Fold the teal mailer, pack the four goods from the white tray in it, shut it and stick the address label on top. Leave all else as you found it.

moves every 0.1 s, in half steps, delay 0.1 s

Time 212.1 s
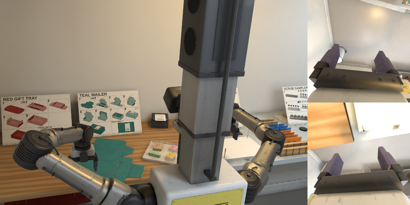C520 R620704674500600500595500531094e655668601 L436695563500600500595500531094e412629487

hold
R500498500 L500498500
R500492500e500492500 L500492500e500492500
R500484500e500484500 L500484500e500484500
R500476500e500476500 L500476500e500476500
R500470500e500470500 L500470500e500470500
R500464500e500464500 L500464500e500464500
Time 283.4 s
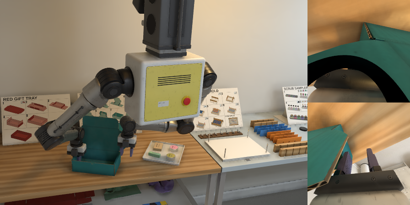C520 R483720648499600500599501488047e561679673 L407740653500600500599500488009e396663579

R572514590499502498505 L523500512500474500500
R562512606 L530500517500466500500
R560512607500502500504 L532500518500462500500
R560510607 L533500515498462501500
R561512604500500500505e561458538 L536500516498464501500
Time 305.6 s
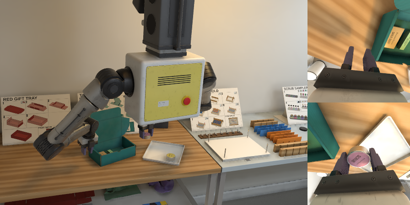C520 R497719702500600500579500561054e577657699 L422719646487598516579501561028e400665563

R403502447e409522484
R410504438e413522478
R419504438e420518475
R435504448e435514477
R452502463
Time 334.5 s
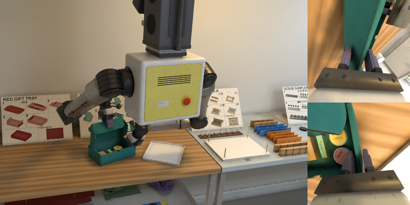C520 R481731693469587539579500562024e576675680 L446701691515597480560475424038e406653626

R523432520513494494500 L508508488513500509500
R543444536522488490500 L508508488513500509500
R553464544529484487500 L508508488511500510500
R554482546532484488500 L509508487512500512500
R549492544532484488500e540472521 L512512483517500514500
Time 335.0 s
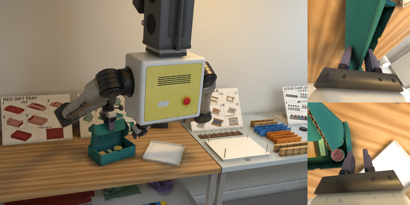C520 R490715701471581552572482567024e585667688 L449702688505600493561491422037e404655621

R542496538531482486500 L515516480524500518500
R534496537531482486500 L516520477528500522500
R530498532532482488500 L518524476531500523500
R528498531532482488500 L518528476531500523500
R525498530531482486500 L516528477531500523500
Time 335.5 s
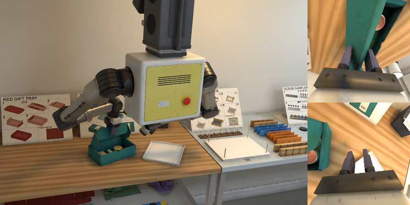C520 R500714712470566569556454569024e593661691 L453707683486598517560522423037e404659614

R524500529529484487500 L513530481531502523500
R521500528530484489500 L512530483530500522500
R522498529532482488500 L510528484527500521500
R522498529532482488500 L508524488522500519500
R521500528532482488500e514484507 L504514494514500511500
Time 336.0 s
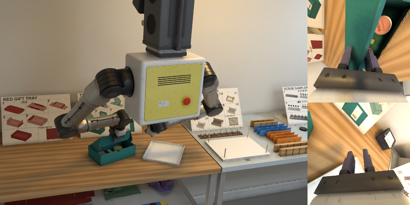C520 R507713720464548580538429559024e598658692 L456714679467585542552553433038e408665609

R521500528531484486500
R521498528531484486500
R523498527530482489500
R521498526530482489500
R520500524530484489500
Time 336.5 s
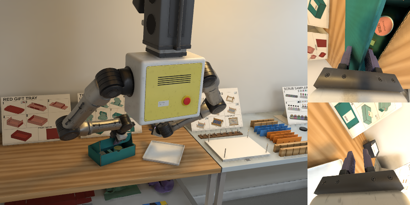C520 R513713727455528585519410540024e602655693 L456715678465582545550557435037e408666608

R513500514518490492500
hold
hold
hold
R507498525503510497500 L502514495513500509500
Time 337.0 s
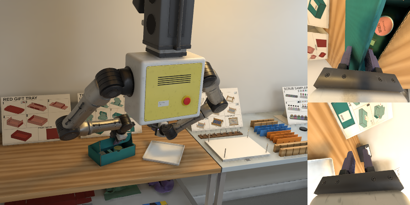C520 R515713730451521585513406531024e603654693 L456715678465582545550557435037e408666608

R515494552505518491500 L507528490524500518509e515516493
R520494568508524488500e481494515 L508526490511500510500e512512497
R520496572509526485500 L508516490493500494519
R521496574509526485500 L508508490479498483500
R523500571507526486500 L509506487473498479526
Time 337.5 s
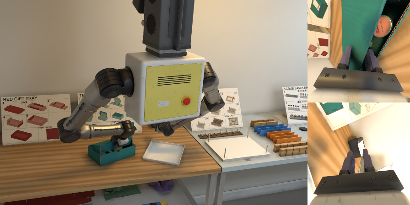C520 R520712748472519594507403522024e597654696 L458720675463580547550560437049e410668607

R522504573508528488500 L508502490469500477500
R519506570509526487500 L507502490469500477511
R518506558508522488500 L508508488469500477500
R516504545505518491500 L509516487469500477500
R509504524502510495500 L508520490475500479500
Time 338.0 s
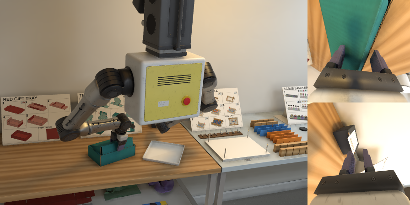C520 R525713764494514599501401514024e590656697 L460721673480595524559531425069e409667608

R503502507 L506522493482500484500
L504522494487500491500
L503522497490500493500
L501522497493500494500
L501520497493500494500
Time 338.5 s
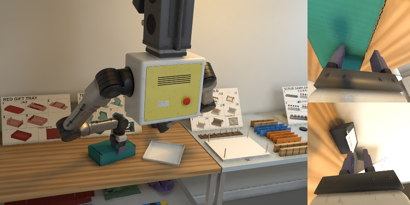C520 R526713766497514599500401514024e587656698 L461727671492599510561513422069e410667608

L501512497
L501514497
hold
hold
R503518512e484502503 L501500497
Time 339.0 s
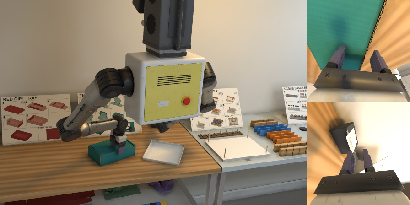C520 R526713766497514599500401514024e587656698 L461727671492599510561512422069e410667608

R505538526 L501488497
R505544535500502500500 L499474498
R505540540 L500470500e489486509
R505528548 L500482500
R503516556
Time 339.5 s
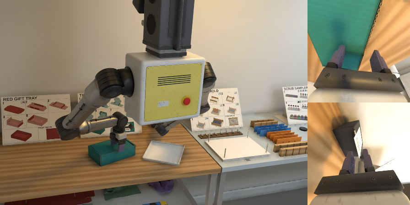C520 R527723776498513599500401513024e576660697 L462722671493599508561511422069e408665609

R500506553
R499502540
R501500522
R501500506
hold
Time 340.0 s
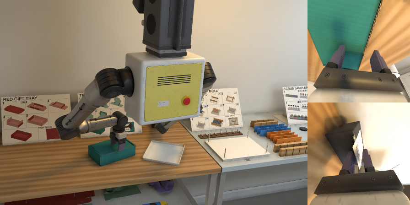C520 R527724785498514599500401514024e568660697 L462722671493599508561511422069e408665609

R500500500500500500476
R500500500
hold
hold
hold
hold
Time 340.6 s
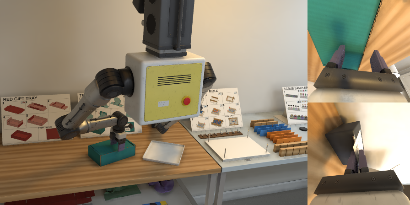C520 R527724785498513599500401513001e568660697 L462722671493599508561511422069e408665609

hold
L500500500
hold
hold
hold
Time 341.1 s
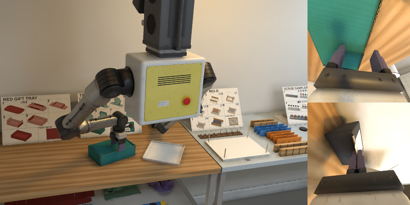C520 R527724785498513599499401513000e568660697 L462722671493599508561511422069e408665609

R499490494 L493480508497500499494
R501476488 L486462517497500499481
R501468482496500500500 L476464529497500497500
R501468484 L467476535496500495468
R500466485 L462482542496500495500
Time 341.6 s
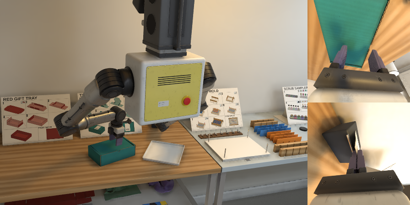C520 R527717782498515599499401515000e577657699 L457715677496600506562507422050e405661613

R500470480e534480511 L464484541494500496473
R501472478 L466482542494500496500
R499474474500498500500 L466482542497500497480
R495480452500496500500 L466484537497500497500
R487486429500494500500 L473488532497500497500
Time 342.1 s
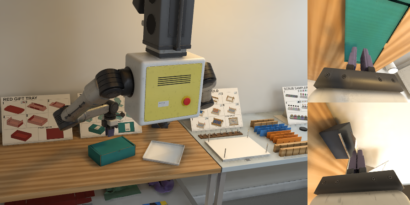C520 R527710775497516599499401516000e585653701 L448711687499600502562502421012e404657618

R471490412500486500500 L484492518
R454492409500478500500
R443496409503474501500e506504493
R435500411503470501500e496506495
R430502413500468500500e491508495
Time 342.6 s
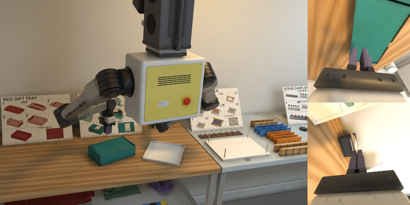C520 R514708749477515596497401515000e591654698 L445709690500600500562500421012e404655620

R430502413500468500500e487512495
R430502413500468500500e482512495
R430502413500468500500e478514495
R431502413500470500500e473516495
R433502412500476500500e468520493
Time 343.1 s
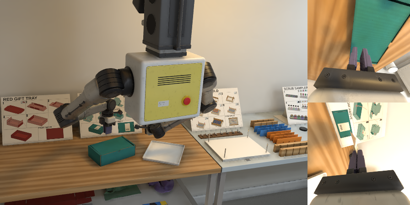C520 R495709725450516585492401513000e586658697 L445710690500600500562501421012e404655620

R435502411500480500500e463524486
R438502412501484502500e459528482
R442502412501490502500e452532478
R441504410501494502500e447536471
R440504411e441536463
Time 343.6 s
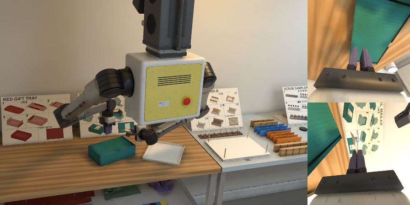C520 R478709701439515578491401512000e574666691 L445710690499600500562501421012e404655620

R439506414e436538457
R437510419502500499500e433536454
R435514424e429532451
R439514438e437524454
R451510456e451516465
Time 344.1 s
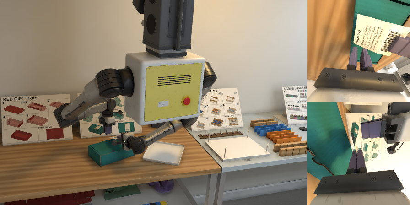C520 R462712681439514578491401511000e559674681 L445710690499600500562500421012e404655620

R474506477
hold
hold
R499500503
R498502501
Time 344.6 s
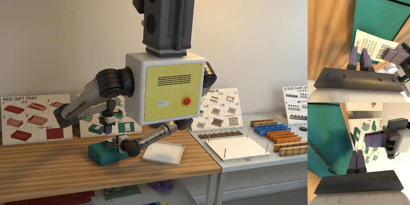C520 R457713677439514578491401511000e552676676 L445710690500600500562501421012e404655620

R500512500
R504522498497498499500 L500504500
R505528496487498491500 L504528500
R506532495476500480500 L508554498
R506528493469500477500 L510562498
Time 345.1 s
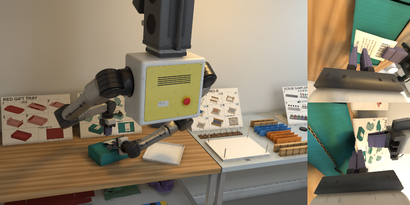C520 R458719676440526576484403520000e553677675 L446716690500600500562500421012e406657620

R503522497470500478500 L508556498
R502516499479500483500e499492512 L506540499500500500500
R500510500486500489500 L502522499
R500504500493500494500 L500514500
L502512499
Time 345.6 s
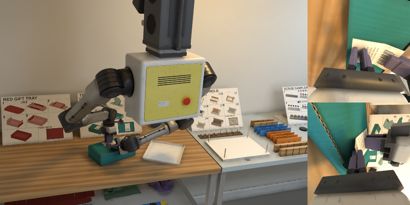C520 R458723675445547569471411537000e554676677 L447725690500600500562500421012e410661620

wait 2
R498498501500500500510
R498496501
R497494503
R500490500500500500515
R518484487
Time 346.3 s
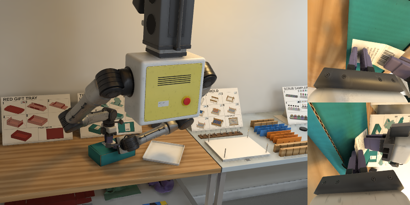C520 R458722676445547569471412537007e554675677 L447725690500600500562500421012e410661620

R541478475500500500516
R555468486
R558460507500500500509 L503508497
R554466531499500498500e552478536 L513496485
R547476549499500498506e548470542 L522488472
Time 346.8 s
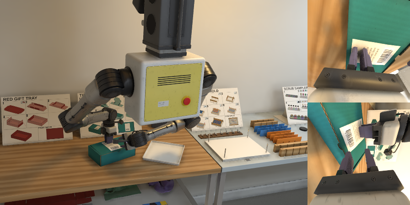C520 R472713675446548569470412538033e566673683 L448725689500600500562500421012e410661619

R543482560498500496500e547466540 L526492466
R540484563497500497500e550466537 L524504467
R540486563497500497500e549464535 L517514479
R540486563497500497506e548462533 L506516493
R538484564497500497500e547462531 L501510502
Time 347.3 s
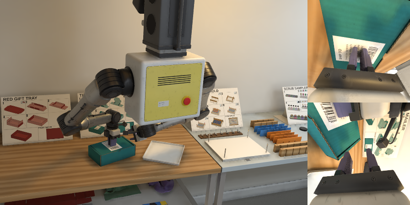C520 R483709692447551567468414540045e580663693 L453726682500600500562501421011e409663615

R541486565497500497500e546460528 L504506498
R542486562497500497500e547460525 L511496486
R540484563497500497505e546458523 L522486472
R540486563497500497500e542458520 L528492465
R540486563497502497500 L526506466
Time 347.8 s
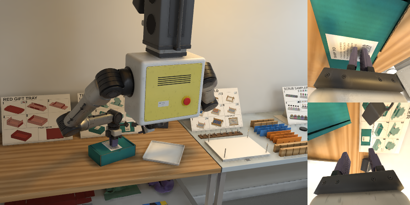C520 R494705710448555565466416543050e592652700 L457724677499600500562501421012e409664613

R537488556497502497500 L517516479
R530490546497500497500 L506516493
R518492529
L499508498
hold
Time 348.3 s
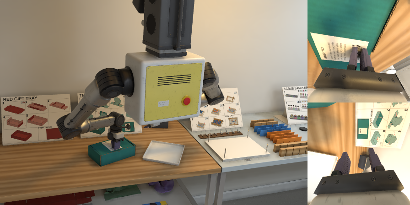C520 R500702719449557564464418545050e599646702 L459726675500600501562501421012e409665611

hold
L495484498497500499503
R500500500 L487458495497500499512
L471438489500500500500
L457434482500500500522
L446438478
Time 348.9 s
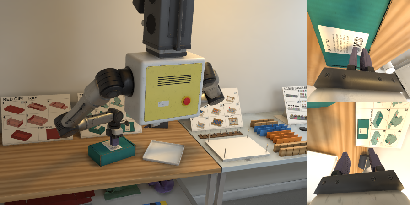C520 R500702720449557565464418545050e599646702 L455716673500600500562500421015e402661609

L445444477500500500520
L453456480
L465468485
L481484493
L495496498
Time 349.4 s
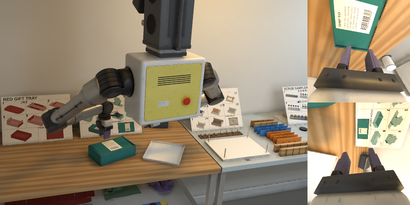C520 R500702719449557565465418545050e599646702 L443704668500600500562500422040e393654602

L500500500
hold
hold
hold
hold
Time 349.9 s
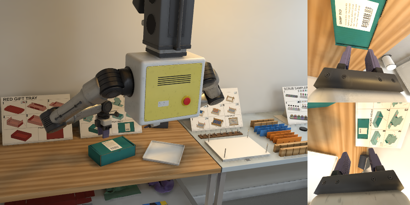C520 R500702719449557565464418545050e599646702 L442704668500600500562500421040e393654602

hold
hold
hold
hold
hold
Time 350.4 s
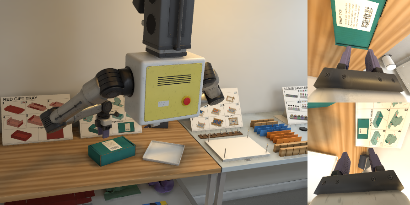C520 R500702719449557565464418545050e599646702 L442704668500600500562500421040e393654603

done
